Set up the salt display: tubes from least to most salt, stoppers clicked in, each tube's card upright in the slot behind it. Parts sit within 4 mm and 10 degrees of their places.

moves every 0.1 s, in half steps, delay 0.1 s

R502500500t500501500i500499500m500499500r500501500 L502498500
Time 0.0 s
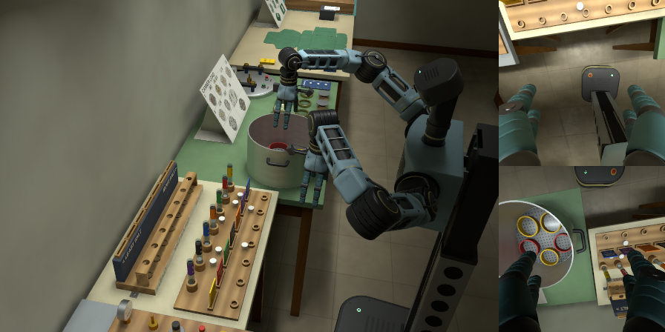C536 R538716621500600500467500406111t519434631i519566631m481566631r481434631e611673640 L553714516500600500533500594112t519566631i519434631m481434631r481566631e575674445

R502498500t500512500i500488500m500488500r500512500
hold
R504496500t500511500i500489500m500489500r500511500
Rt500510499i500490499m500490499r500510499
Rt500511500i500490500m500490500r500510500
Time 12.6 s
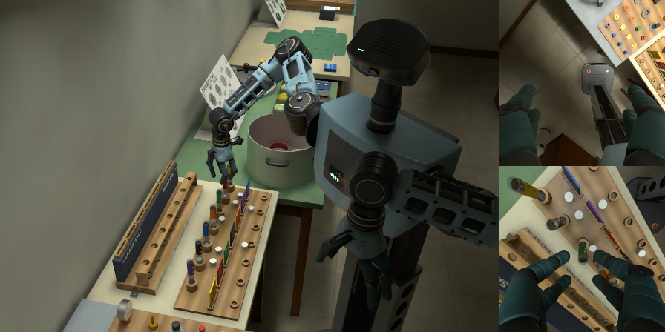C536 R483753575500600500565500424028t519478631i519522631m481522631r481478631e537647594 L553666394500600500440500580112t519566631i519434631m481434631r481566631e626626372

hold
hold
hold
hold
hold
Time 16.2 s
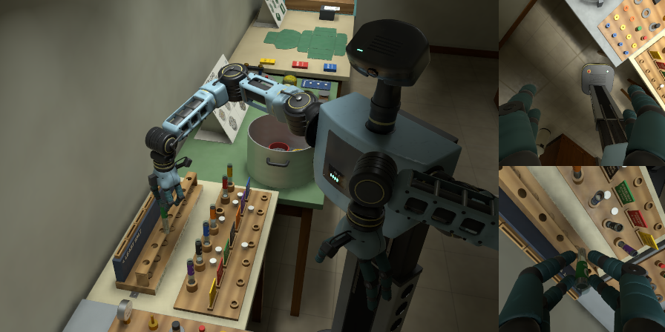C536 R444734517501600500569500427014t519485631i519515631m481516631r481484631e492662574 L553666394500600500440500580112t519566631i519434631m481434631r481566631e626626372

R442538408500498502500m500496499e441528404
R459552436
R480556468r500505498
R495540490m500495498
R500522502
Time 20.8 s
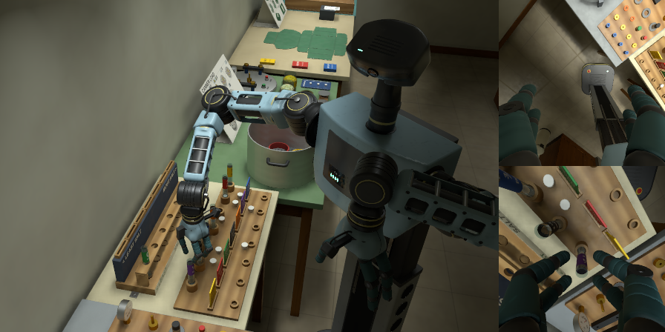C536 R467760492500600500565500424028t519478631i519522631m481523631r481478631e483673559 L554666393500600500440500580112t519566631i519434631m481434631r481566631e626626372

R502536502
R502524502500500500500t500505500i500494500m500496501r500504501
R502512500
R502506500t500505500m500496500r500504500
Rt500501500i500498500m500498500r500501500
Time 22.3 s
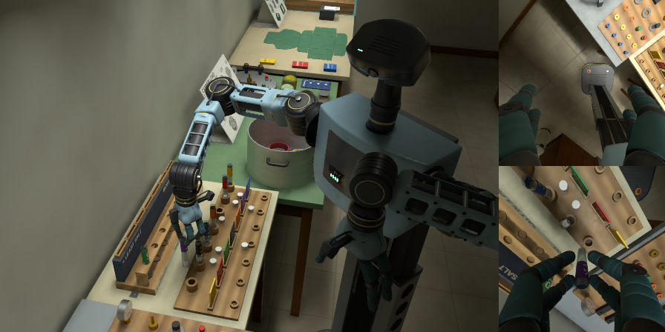C536 R461743496500600500565500424014t519484631i519515631m481517631r481483631e486666566 L554667393500600500440500580112t519566631i519434631m481434631r481566631e626626372

R395470586500494500500
R397494586500494500500m500497499r500503499
R406516579m500497499
R434538557
R463550532m500497499r500504499
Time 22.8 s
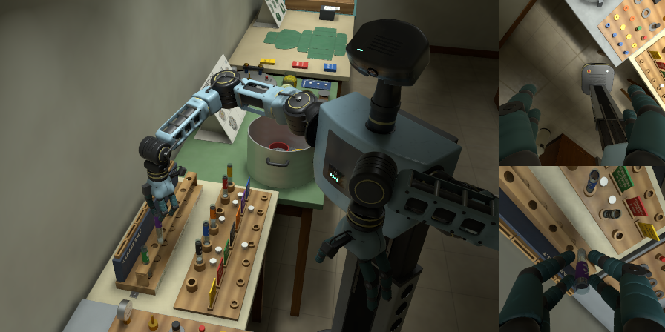C536 R438738515501600500568499427015t519484631i519516631m481516632r481483632e488664569 L553666394500600500440500580112t519566631i519434631m481434631r481566631e626626372

R487542513
Rm500496498
hold
hold
Rr500505499
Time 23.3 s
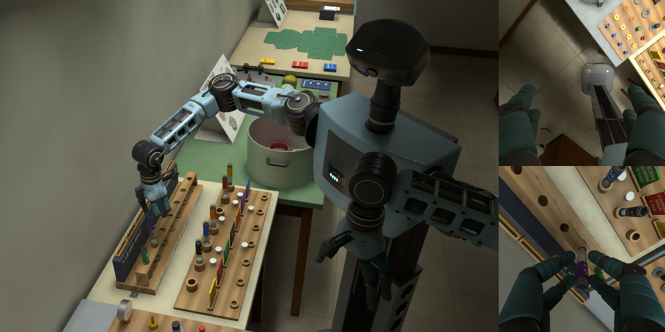C536 R435745517501600500568500427015t519484631i519516631m481516631r481483632e487666568 L553667394500600500440500580112t519566631i519434631m481434631r481566631e626626372

Rr500505498
hold
R502502500
R500508500m500495499
R498516500
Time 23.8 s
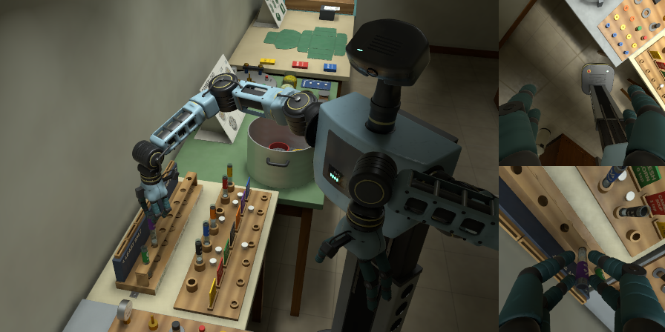C536 R435745517500600500568500427015t519484631i519516631m481516631r481484631e487666568 L553666394500600500440500580112t519566631i519434631m481434631r481566631e626626372

R500522500r500505498
R502536498500500502500
R506554497502500504500m500495498
R506564497e488516479
R504560500502500504500m500494498
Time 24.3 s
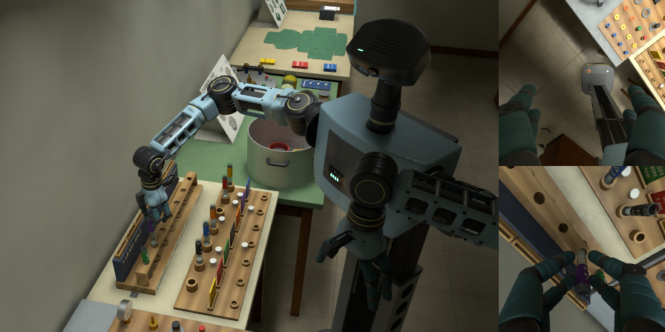C536 R435751517500600500568500427015t519484631i519516631m481516631r481485631e486667566 L554666394500600500440500580112t519566631i519434631m481434631r481566631e626626372

R502548500
R504540502r500504499
R504528502
R502516500r500504500
R502504500t500493500i500507500m500508501r500492501
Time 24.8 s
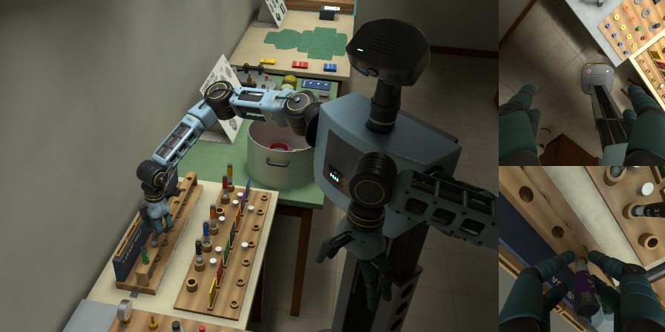C536 R435762517498600501568502427015t519484631i519516631m481512630r481487630e485670563 L553667394500600500440500580112t519566631i519434631m481434631r481566631e626626372

R502498500m500510501r500490501
R502484500m500510501
R502464500
R509442513
R522428536r500499500
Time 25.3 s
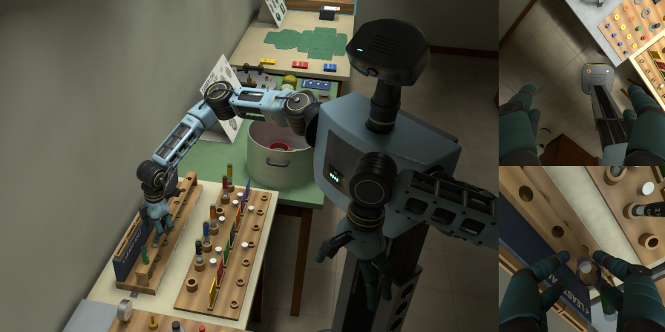C536 R435759517498600501568502427028t519477631i519522631m481522631r481478631e486669565 L553667394500600500440500580112t519566631i519434631m481434631r481566631e626626372

R539436566
R556458594
R566478612
R571490621500502498500
R572494623e581456562
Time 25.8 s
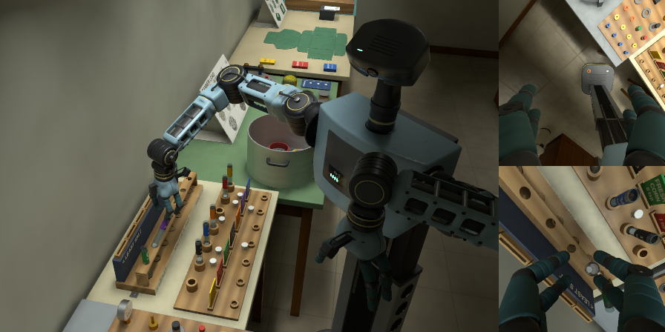C536 R444749533497600501568503427029t519477631i519522631m481523631r481478631e499659580 L554666394500600500440500580112t519566631i519434631m481434631r481566631e626626372

R572496623e584458553
R569496621500502498500
R571496621
R571496621
R571494621500502498500e581464523
